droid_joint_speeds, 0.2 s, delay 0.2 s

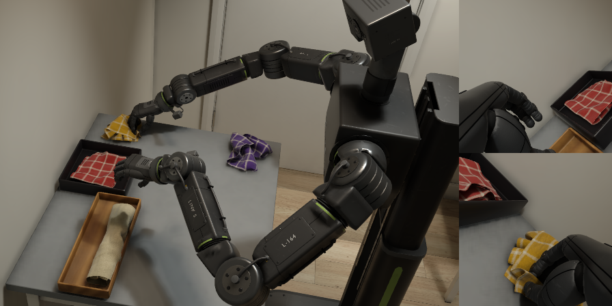R joints 61 47 -83 70 61 -22 23, 659 -285 14, 19 9 -98, 95 22 21, 0, tips 14 38 101, 18 49 105, 3 48 105, -11 45 102, -23 46 92. L joints 44 36 -53 112 21 -60 51, 577 70 149, 33 -22 -92, -90 22 -37, 36, tips 13 -15 105, 18 -63 105, 4 -64 105, -11 -64 102, -23 -65 92. Torso joints 698. Base. Camera 286 1093 1111, 5 -78 -63, -98 -14 11

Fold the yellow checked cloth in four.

[0.04, 0.06, 0.03, 0.12, -0.03, -0.09, 0.05, 1.00, 0.000, 0.000, 0.000, 0.000, 0.000, 0.000, 0.002, -0.005, -0.001, 0.000, 0.000, 0.000, 0.000, 0.000, 0.000, 0.00, 0.00, 0.00, 0.00, 0.00, 0.00, 0.00, 0.56, 0.000, 0.000, 0.000, 0.000, 0.000, 0.000, 0.000, 0.000, 0.000, 0.000, 0.000, 0.000, 0.000, 0.000, 0.000, 0.000, 0.000, 0.000, 0.00]
